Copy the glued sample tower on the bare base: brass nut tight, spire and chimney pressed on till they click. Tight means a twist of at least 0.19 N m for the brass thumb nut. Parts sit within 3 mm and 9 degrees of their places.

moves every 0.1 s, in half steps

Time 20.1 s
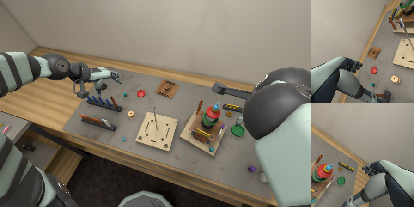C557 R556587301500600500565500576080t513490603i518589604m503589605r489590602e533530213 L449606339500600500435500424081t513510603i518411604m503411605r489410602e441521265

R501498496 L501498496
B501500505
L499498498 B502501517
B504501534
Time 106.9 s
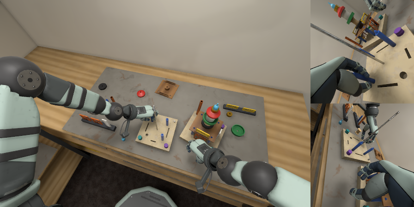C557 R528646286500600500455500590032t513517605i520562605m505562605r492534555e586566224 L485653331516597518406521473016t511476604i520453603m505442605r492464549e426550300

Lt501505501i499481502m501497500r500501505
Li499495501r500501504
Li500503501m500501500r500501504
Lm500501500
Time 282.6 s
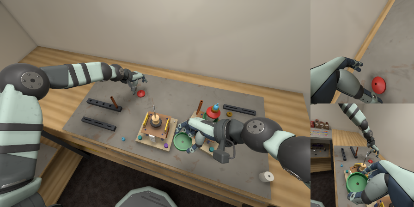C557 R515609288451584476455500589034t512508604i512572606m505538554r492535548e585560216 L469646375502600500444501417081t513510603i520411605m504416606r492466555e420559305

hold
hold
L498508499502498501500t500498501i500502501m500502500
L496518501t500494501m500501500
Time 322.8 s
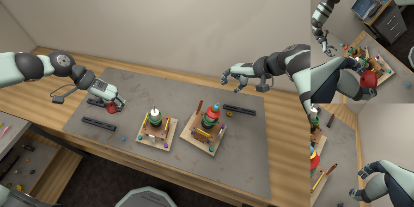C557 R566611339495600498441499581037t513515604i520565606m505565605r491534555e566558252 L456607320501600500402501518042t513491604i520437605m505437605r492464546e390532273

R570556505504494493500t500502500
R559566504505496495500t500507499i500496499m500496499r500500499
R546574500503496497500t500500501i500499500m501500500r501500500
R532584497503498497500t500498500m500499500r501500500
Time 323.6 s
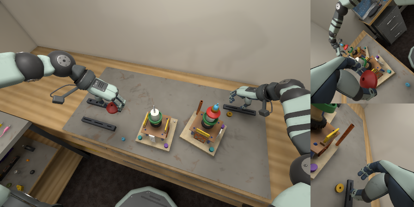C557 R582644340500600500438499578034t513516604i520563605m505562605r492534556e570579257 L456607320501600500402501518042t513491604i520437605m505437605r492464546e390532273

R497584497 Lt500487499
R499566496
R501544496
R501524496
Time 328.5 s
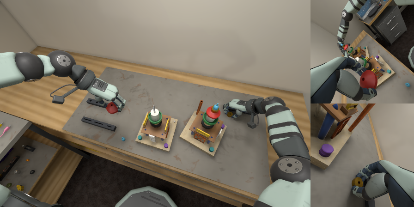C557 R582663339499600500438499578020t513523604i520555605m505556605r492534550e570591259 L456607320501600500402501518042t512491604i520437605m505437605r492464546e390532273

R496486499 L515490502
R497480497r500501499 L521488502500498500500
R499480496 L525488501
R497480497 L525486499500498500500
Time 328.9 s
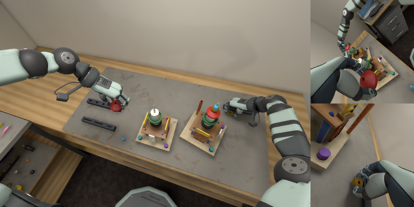C557 R581660339499600500438499578020t513523604i520555605m505556605r492535548e570589259 L460605321501600500401501517042t512491604i520437605m505437605r492464546e393532275

R495464497 L525484499502498499500
R495436495m500495499r500501499 L525484499502496499500
R495412495 L526484497
R498404492 L526486497500498500500
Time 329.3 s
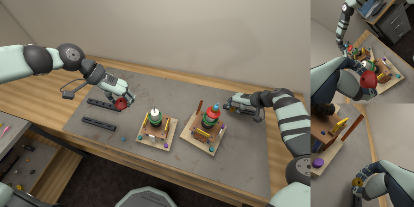C557 R581649339499600501438499578020t513523604i520555605m505555605r492536547e571580257 L466602321500600500401500515042t512491604i520437605m505437605r492464546e396531275

R500404494 L527486499500498500500
R501406498 L525486501502496499500
R498406501 L525486501
R498404501e478472510 L527488499499498498500t502486499m500506499
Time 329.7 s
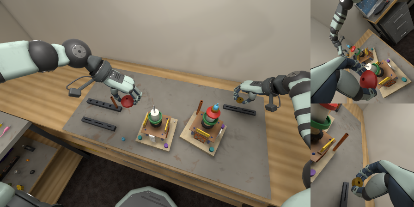C557 R581629339499600501438499578019t513523604i520555605m505555605r492536547e570570255 L472600321500600501401500513042t512491604i520437605m505437605r492464546e399530276

R493408496e477472508 L526490497499498498500
R487406491 L527492499
R479410483500498500500 L524494497
R465412479500494500500 L522496496
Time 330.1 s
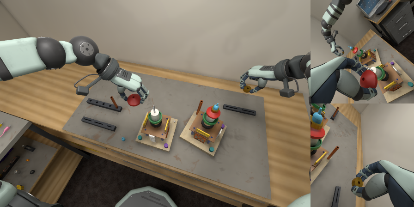C557 R579610338499600501437499578019t513523604i520555605m505555605r492536547e567562254 L477598321501600501401501512042t513491605i520437605m505437605r492464546e402530277

R451424472499490498500 L520498496t500491500i500504500m500504499
R437434470499486498500 L520498498
R431444468500486500500 L520500498t500490499
R424450467500484500500 L520502496t500488499i499505499m500505498
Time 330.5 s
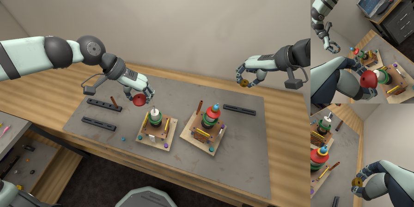C557 R567596333500600501431500572019t513523604i520555605m505555605r492536547e565550247 L482598321501600501401501512042t513492605i520437606m505437605r492464546e406530278

R422456466500484500500 L518504497t500487498i499506499m500506498
R419460465500484500500 L518502497
R422466460500484500500 L518502497
R425476455498482501500 L516504498
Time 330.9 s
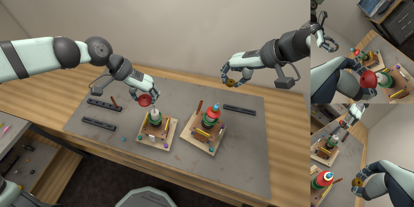C557 R551588326500600501423500564019t513523604i520555605m505555605r492536547e563543240 L486599321501600501401501512042t513491604i520437606m505436605r492464546e409530280

R428488452498482501500 L516504498
R430498451501480502500 L517504495
R434506450501478502500 L517504495
R436512452500478500500 L515506494
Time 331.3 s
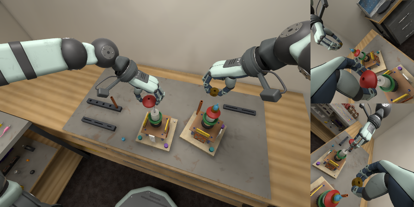C557 R537587316500600501415499552019t513523604i520555605m505555605r492536547e564540233 L490600320501600501401501512042t513491604i520437606m505436605r492464546e411531281

R434516450500478500500 L512506497
R434514450500478500500e511506488 L506508498
R440518450500480500500 L504506499
R451524458500486500500 L503506495
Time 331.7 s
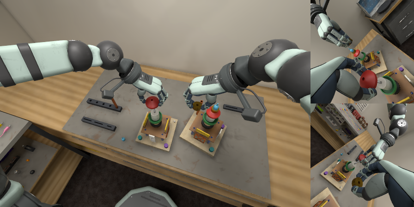C557 R524591306500600501408500538019t513523604i520555605m505555605r492536547e567540230 L492602320501600501401501512042t513491604i520437606m505436605r492464546e413532282

R462530467498492501500 L503506495
R472534475 L501506496
R481532478 L501506498
R489526482
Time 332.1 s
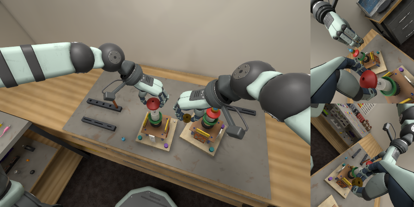C557 R517598301500600500406500535019t513523604i520555605m505555605r492536547e569542229 L493603320501600501401501512042t513491604i520437606m505436605r492464546e414532282

R492516488 L499502498
hold
hold
L499500498
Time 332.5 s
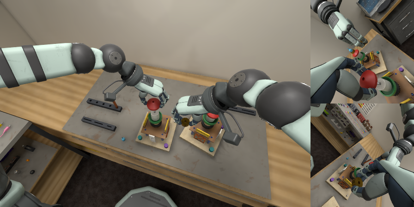C557 R517600299500600500406500535019t513523604i520555605m505555605r492536547e569542228 L493603319501600501401501512042t513491604i520437606m505436605r492464546e414532282

R499500498
hold
hold
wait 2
L495498497
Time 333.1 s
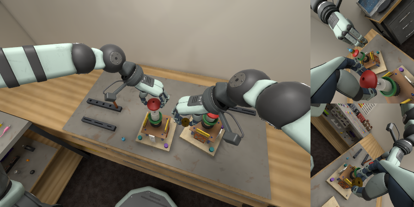C557 R517600299500600500406500535019t513523604i520555605m505555605r492536547e569542229 L493604319501600501401501512042t513491604i520437606m505436605r492464546e414532282

R498500501
hold
hold
hold
L499502498498500501500
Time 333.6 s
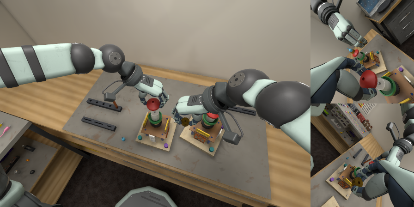C557 R517600300500600500406500535019t513523604i520555605m505555605r492536547e569542229 L492604319501600501401501512042t513491604i520437606m505436605r492464546e414532282

R499498496 L499504498494500502500
L499506498
L500504500
L499502498
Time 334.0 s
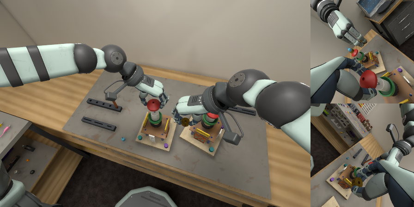C557 R517600300500600500406500535019t513523604i520555605m505555605r492536547e569542229 L493605320500600498401501512042t513491604i520437606m505436605r492464546e414533283

hold
hold
L497500497
hold
L497502497
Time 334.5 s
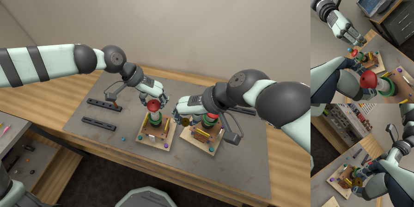C557 R517600300500600500406500535019t513523604i520555605m505555605r492536547e569542229 L493605319500600498401501512042t513491604i520437606m505436605r492464546e414533283

L498504499
L498504499
L499504498
L499506496
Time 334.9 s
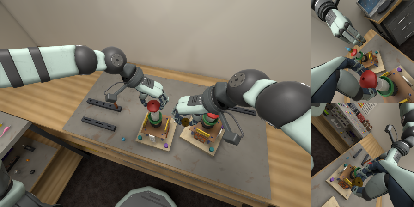C557 R517600300500600500406500535019t513523604i520555605m505555605r492536547e569542229 L492606319500600498401501512042t513491604i520437606m505436605r492464546e414533284

L499508496
L499508498
L499508498
hold
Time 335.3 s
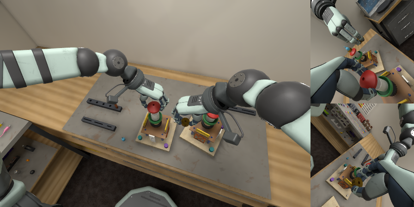C557 R517600300500600500406500535019t513523604i520555605m505555605r492536547e569542229 L493608319500600498401501512042t513491604i520437606m505436605r492464546e415533284

hold
hold
L498502499
L498506501
L498514499
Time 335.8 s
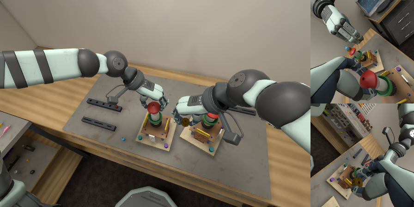C557 R517600299500600500406500535019t513523604i520555605m505555605r492536547e569542229 L492609319500600498401501512042t513491604i520437606m505436605r492464546e415534285

L498520499
L499524498
L499524498
Rt502510498m499494498 L499518498
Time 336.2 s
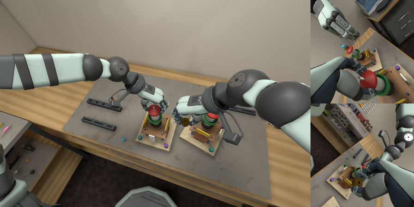C557 R517600300500600500406500535019t513523604i520555605m505555605r492536547e569542229 L493614319500600498401501512042t513491604i520437606m505436605r492464546e416535286

L498508499
L498502499
hold
hold
L499500498
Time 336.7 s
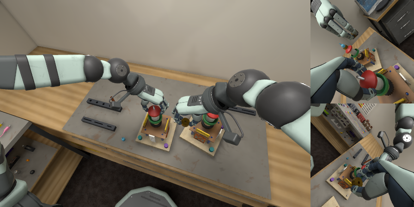C557 R517600299500600500406500535019t514523604i520554605m504554605r492536547e569542229 L492615319500600498401501512042t513491604i520437606m505436605r492464546e416535287

L499502496
L499502496
Rt499510497m500496498 L498502499
L498502499
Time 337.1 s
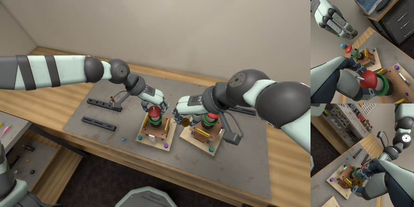C557 R517600300500600500406500535019t514523604i520554605m504554605r492536547e569542229 L493616319500600498401501512042t513491604i520437606m505436605r492464546e417535287

L498502499
hold
Lt500490499i499505499m500504499
Lt500497500i500502500m500502500
Lt500501500i500499500m500499500
hold
Li500499500m500499500
